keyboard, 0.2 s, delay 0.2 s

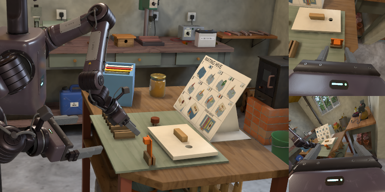R -127 420 939, 72 15 68, 60 34 -72, 110. L -4 631 1487, 68 71 21, 29 0 -96, 54. Base. Camera 792, 2 31 95, 100 -5 0

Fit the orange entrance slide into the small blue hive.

L> d1 f1 s1
